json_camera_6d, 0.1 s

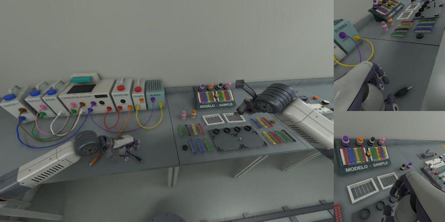R 341 12 553, -22 57 79, 67 -50 55, 13, tips 17 27 106, 17 67 108, 6 44 74, -10 40 66, -21 39 59. L -167 213 560, 25 80 54, -53 58 -61, 13, tips 17 -27 107, 17 -67 108, 7 -43 74, -10 -40 66, -21 -39 59. Base. Head 0 43. Camera 581, 0 -73 -68
{"right": {"position": [0.341, 0.012, 0.553], "rotation": [-0.708, -0.651, 0.276, 0.673, -0.500, 0.545], "gripper": 0.013, "thumb": [0.017, 0.027, 0.106], "index": [0.017, 0.067, 0.108], "middle": [0.006, 0.044, 0.074], "ring": [-0.010, 0.040, 0.066], "little": [-0.021, 0.039, 0.059]}, "left": {"position": [-0.167, 0.213, 0.560], "rotation": [0.808, 0.137, -0.573, -0.534, 0.580, -0.615], "gripper": 0.013, "thumb": [0.017, -0.027, 0.107], "index": [0.017, -0.067, 0.108], "middle": [0.007, -0.043, 0.074], "ring": [-0.010, -0.040, 0.066], "little": [-0.021, -0.039, 0.059]}, "base": [0.000, 0.000, 0.000], "head": [0.000, 0.750]}

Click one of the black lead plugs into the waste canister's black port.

{"right": {"position": [0.341, 0.012, 0.553], "rotation": [-0.708, -0.651, 0.276, 0.673, -0.500, 0.545], "gripper": 0.014, "thumb": [0.017, 0.027, 0.107], "index": [0.017, 0.067, 0.107], "middle": [0.006, 0.044, 0.074], "ring": [-0.010, 0.040, 0.066], "little": [-0.021, 0.040, 0.058]}, "left": {"position": [-0.159, 0.226, 0.566], "rotation": [0.808, 0.137, -0.573, -0.534, 0.580, -0.615], "gripper": 0.002, "thumb": [0.018, -0.033, 0.105], "index": [0.018, -0.060, 0.106], "middle": [0.007, -0.043, 0.074], "ring": [-0.010, -0.040, 0.066], "little": [-0.022, -0.039, 0.060]}, "base": [0.000, 0.000, 0.000], "head": [0.000, 0.750]}
